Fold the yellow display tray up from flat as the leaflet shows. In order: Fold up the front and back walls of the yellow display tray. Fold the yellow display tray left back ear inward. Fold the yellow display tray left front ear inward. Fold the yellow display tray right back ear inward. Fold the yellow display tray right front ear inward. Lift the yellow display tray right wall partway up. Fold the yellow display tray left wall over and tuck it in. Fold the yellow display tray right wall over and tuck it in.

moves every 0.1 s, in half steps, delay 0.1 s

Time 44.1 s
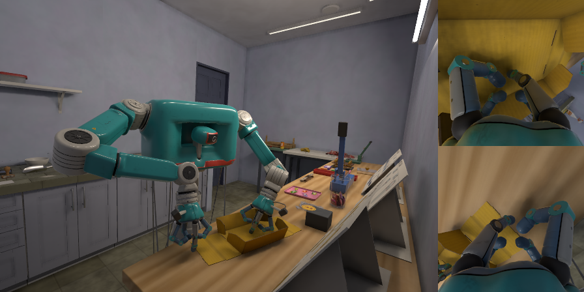C507 R486594390518594470451535580006t500500623i520500591m500519591r480500591e413525380 L535598422457586473484463408005t500500624i519500591m500481591r481500591e579560506

R514528503
R506520501 L503514503
R500512502 Lt500499500
R499512504
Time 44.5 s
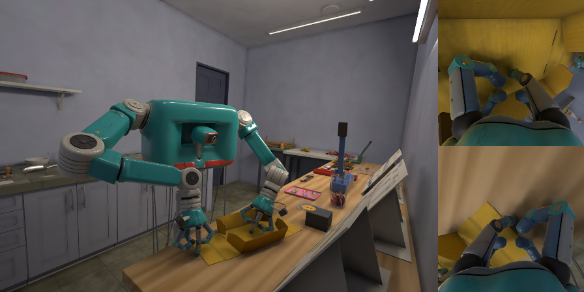C507 R489598390518594470451535580005t500501622i520500591m500519591r480500591e414528381 L535598422457586473484463408006t500501623i519500591m500481591r481500591e578560506

R499512504502500500500
hold
Rt500498501
R505506505t500498502
R510502509
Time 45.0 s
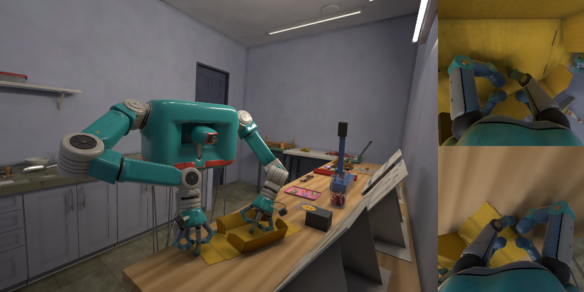C507 R489598390518594470451535580006t500500623i520500591m500519591r480500591e415528381 L535598422457586473484463408006t500500623i519500591m500481591r481500591e578560506

R514500510 Lt500499499
R512502509
R507500504
R505496503 L505514505
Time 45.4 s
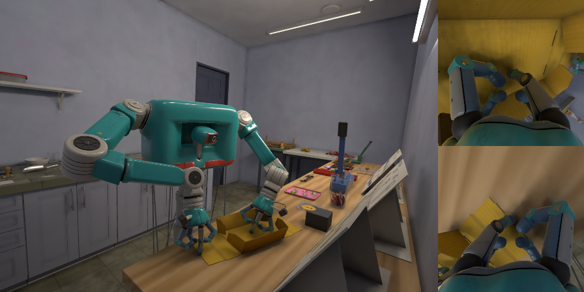C507 R490598391517594470451534580006t500500624i520500591m500519591r480500591e417528381 L535598422457586473484463408005t500500623i519500591m500481591r481500591e578560506

R505490503
R505484503t500499500
R505482503t500499500 Lt500500501
R505484505
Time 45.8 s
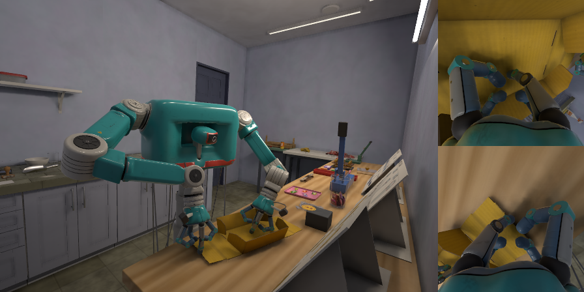C507 R491596392517594471451534580007t500499624i520500591m500519591r480500591e417527380 L535598422457586473484463408005t500500622i519500591m500481591r481500591e579560506

R505488503
R505492503t500501499
hold
hold
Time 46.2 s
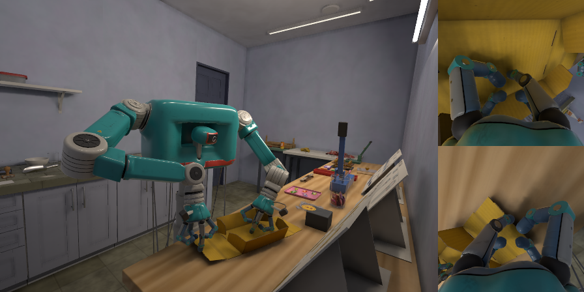C507 R491595392517594470451534580007t500499624i520500591m500519591r480500591e417527380 L535598422457586473484463408005t500499623i519500591m500481591r481500591e579560506

R503496503507500487500t500502499e478492497
R503494503514500475500 Lt500501501
R505486503517498471500
R509480506517498471500t500502499
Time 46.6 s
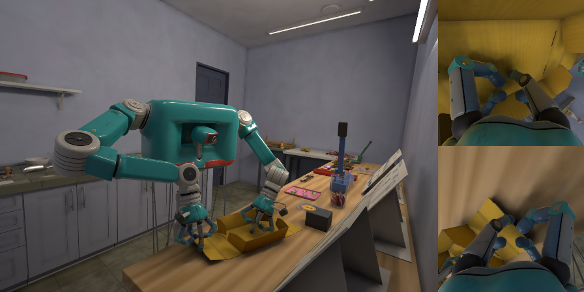C507 R491594392530593478456534583007t500499623i520500591m500519591r480500591e409526380 L535598422457586473484463408004t500499623i519500591m500481591r481500591e579560506

R512476509517498471500 Lt500502501
R516478510514498475500
R521486513510500484500
R525494516 Lt500502501
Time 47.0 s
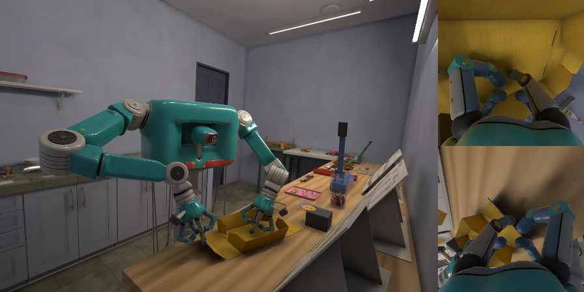C507 R495590394545588487461532586005t500501622i520500591m500519591r480500591e403526381 L535598422457586473484463408005t500499623i519500591m500481591r481500591e579560506

R526494519
R525488516
R525476516498500501500
R527464517497500505500t500499501
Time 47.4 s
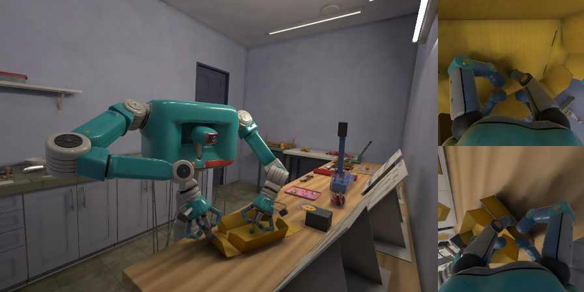C507 R499588397545588487461533586005t500501622i520500591m500519591r480500591e408527381 L535598422457586473484463408005t500500623i519500591m500481591r481500591e579560506

R532462520496498509500 Lt500502502
R538468523495498511500e568480492
R545476527495500513500e579484496
R551482529496500517500
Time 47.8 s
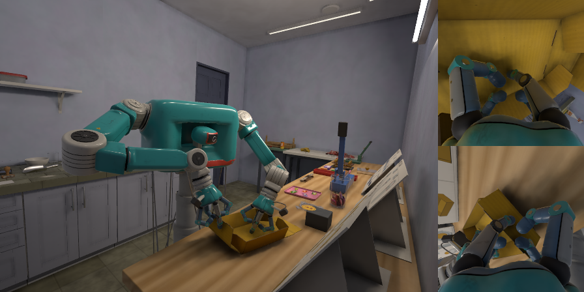C507 R507581402538591484458533585005t500500623i520500591m500519591r480500591e422524379 L535598422457586473484463408005t500499623i519500591m500481591r481500591e579560506

R554490532501498521500t500499500
R553496529505498522500
R535500519504498515500
R509498504503498505500
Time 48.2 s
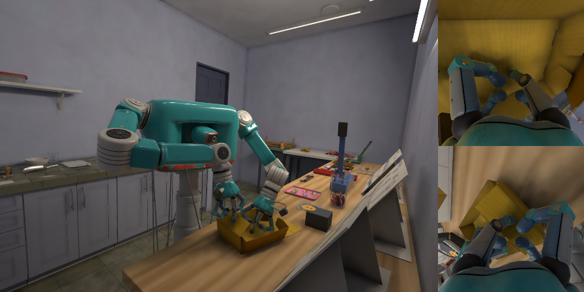C507 R517580407525596486453525584006t500500623i520500591m500519591r480500591e439522382 L535598422457586473484463408005t500500623i519500591m500481591r481500591e579560506

R479490487504500493500
R459478476506500485500 Lt500503501
R461458476510500486500
R474442481513498491500
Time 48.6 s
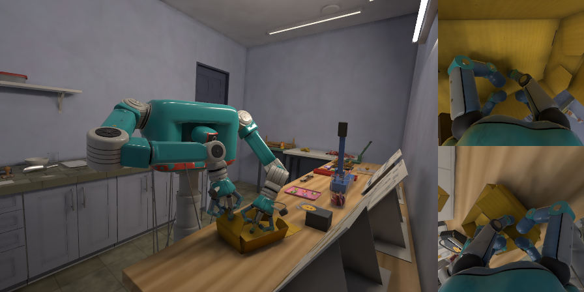C507 R510574403533594491454524586006t500500623i520500591m500519591r480500591e428521379 L535598422457586473484463408005t500500623i519500591m500481591r481500591e579560506

R488458491
hold
hold
hold
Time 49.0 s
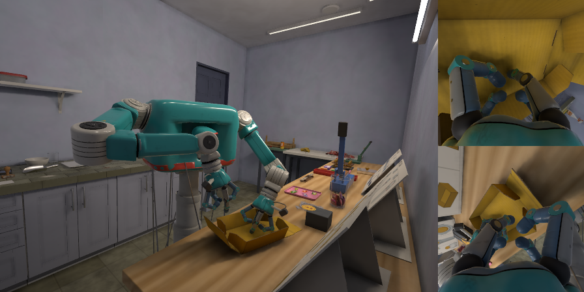C507 R509570403534594494454522586006t500500623i520500591m500519591r480500591e424518378 L535598422457586473484463408006t500500623i519500591m500481591r481500591e579560506

hold
R505502522500486502500 L507474506t500502502
R512508546498470501500 L513436507
R517510558496462501500 L510422500t500499500
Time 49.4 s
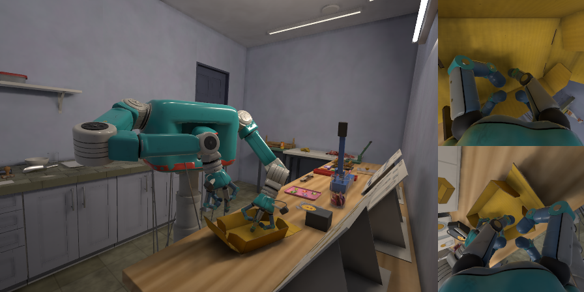C507 R510571407533594497445522580006t500500623i520500591m500519591r480500591e427519378 L537592423457587474484465408008t500502625i519500591m500481591r481500591e581558505

R517510558496462501500e537500507 L507438496500500498500t500498499
R521512559496464501500 L509456473502496490500
R527516558496464501500 L515472446503492480500e492470438
R535518560494464499500 L523482423504492476500t500499499e484464422
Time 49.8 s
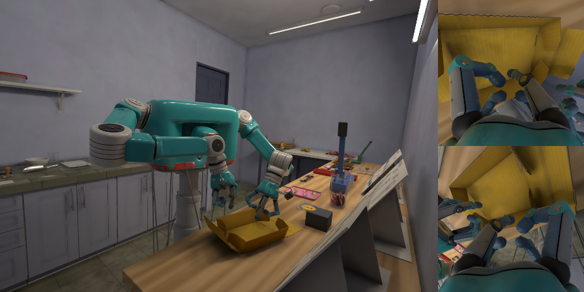C507 R515574420532595503424524561006t500500623i520500591m500519591r480500591e436520381 L540582417465590474484467407006t500501624i519500591m500481591r481500591e582552497

R541520561493464496500 L527490414504492476500
R536520562493464496500 L531498423502494484500
R523522559494466499500 L531506442502498492500
R500522562496474499500 L520506468
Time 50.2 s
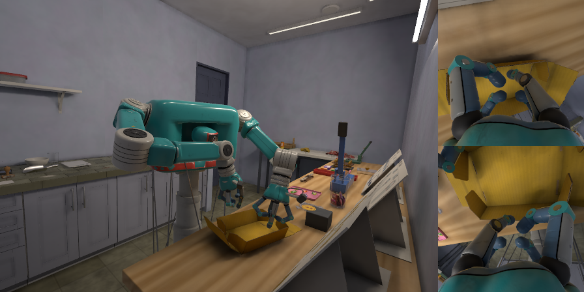C507 R523580433533594507411528537006t500500623i520500591m500519591r480500591e448523386 L547583400477594476484471405005t500500623i519500591m500481591r481500591e578544482

R480524559496484499500 L505502489
R478530538 L500514500
R491532512 L499528504
R504522491 L493524511
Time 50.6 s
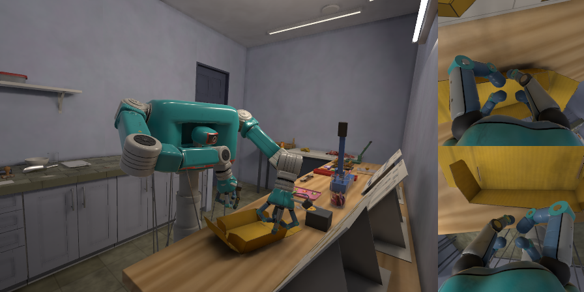C507 R520587441532594508409529530006t500500623i520500591m500519591r480500591e449527388 L547587399477594475484472405005t500500623i519500591m500481591r481500591e578544482

R513508480 L487510520
R514500477 L485500527
R514498477 L485498527
R511498482 L487498520
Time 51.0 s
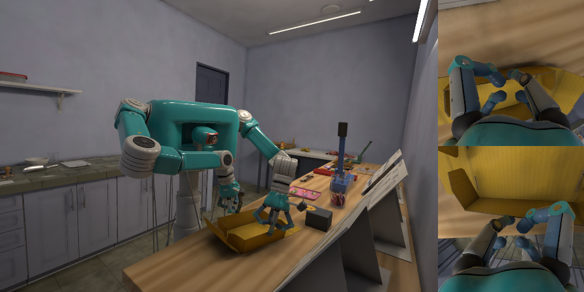C507 R523588436532594508409529530006t500500623i520500591m500519591r480500591e449527388 L544588404477594475484471406006t500500623i519500591m500481591r481500591e578547485

R504496491t500501500e502492499
R497490505e500494498 L502490499
R493484513500500498500e500492498 L510482494500496500500
R500472502502498499500 L528472513499484496500e513500513
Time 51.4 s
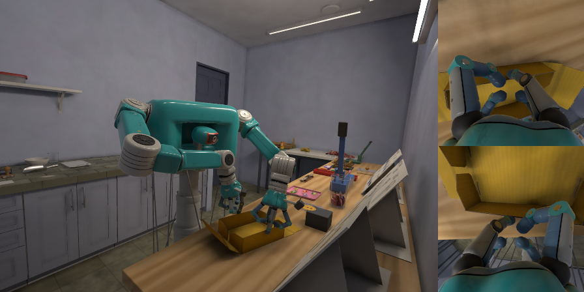C507 R523586436533594508409529530005t500501623i520500591m500519591r480500591e449526387 L545586404477594475485471405006t500500623i519500591m500481591r481500591e579546485

R509464480505498497500t500499500 L544466539502474492500e526506535
R516472459511496490500 L550476557502468492500
R518490441515492487500 L551490562502466492500
R522498419518492486500 L550500564502466490500
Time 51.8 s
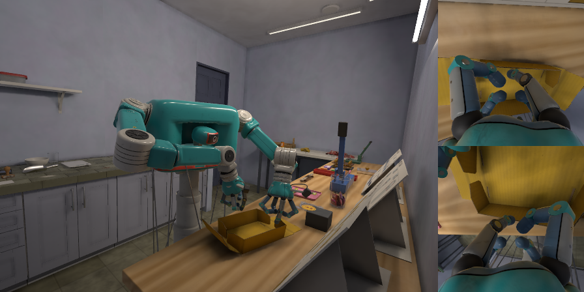C507 R526581428537591517410531529006t500500623i520500591m500519591r480500591e443523384 L556582414489595472505473404006t500500623i519500591m500481591r481500591e585548495

R524498411518492484500 L550502567500468490500
R514498442 L551504572500468490500
R504498483503498497500 L551508572500466492500
L553516572498466491500
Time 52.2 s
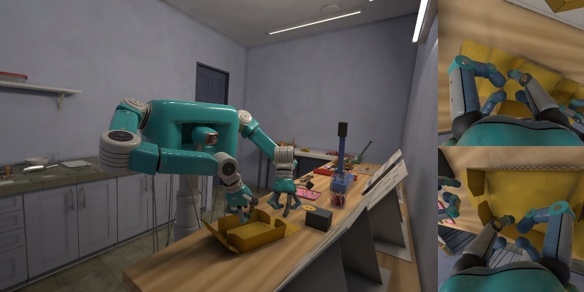C507 R529582416543587526411535529006t500500623i520500591m500519591r480500591e438524382 L569584431505596471530471409006t500500623i519500591m500481591r481500591e591551510

L552528574496468491500e505520583
L550538574496468491500
L549542571496470493500
L530528546497480495500
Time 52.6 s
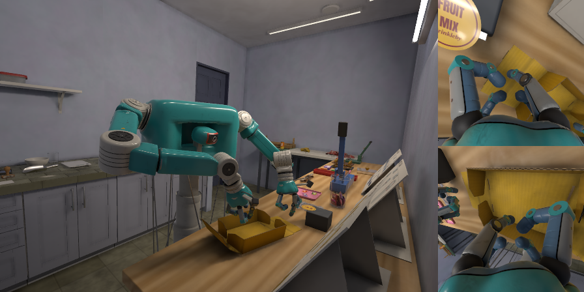C507 R529582416543587526411535529006t500500623i520500591m500519591r480500591e438524382 L579591445516594471546467418006t500500623i519500591m500481591r481500591e591554529

hold
L500498500
hold
hold
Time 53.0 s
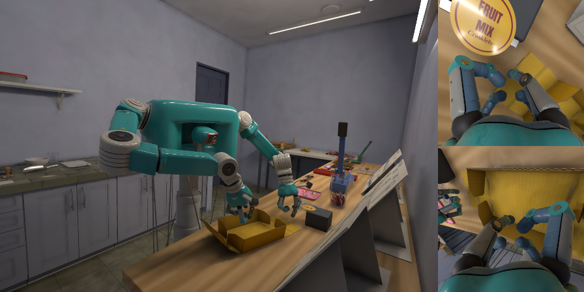C507 R529582416543587526411535529006t500500623i520500591m500519591r480500591e438524382 L580593447517594471549466420006t500500623i519500591m500481591r481500591e591555531

hold
R498496501
R497496503
hold
hold
